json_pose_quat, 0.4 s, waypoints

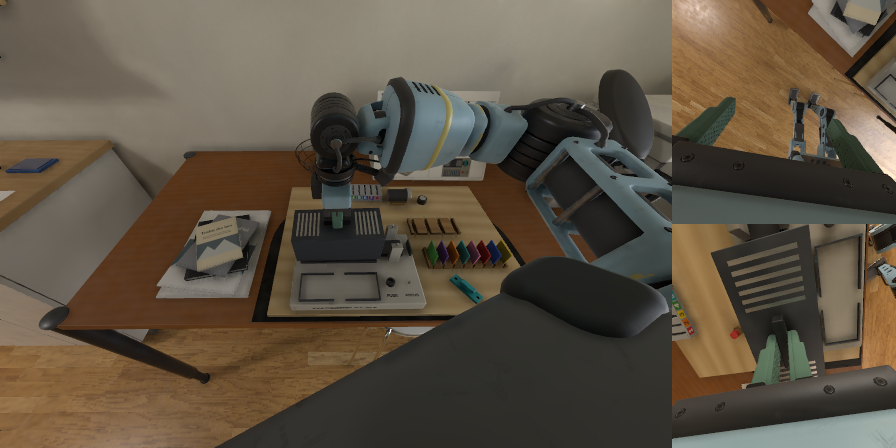R 486 -173 171, 6 -5 -100, -92 39 -7, 11. L 397 304 401, 0 0 -100, 0 -100 0, 110. Base. Head -24 47. Camera 180 -33 520, 62 -28 -73, -41 -91 0
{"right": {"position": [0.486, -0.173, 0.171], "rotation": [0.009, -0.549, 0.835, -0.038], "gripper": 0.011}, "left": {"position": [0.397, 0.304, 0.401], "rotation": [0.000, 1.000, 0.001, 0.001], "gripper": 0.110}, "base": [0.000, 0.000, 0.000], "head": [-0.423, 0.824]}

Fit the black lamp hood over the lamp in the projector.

{"right": {"position": [0.486, -0.172, 0.159], "rotation": [0.008, -0.548, 0.836, -0.039], "gripper": 0.007}, "left": {"rotation": [0.000, 1.000, 0.001, 0.000]}}
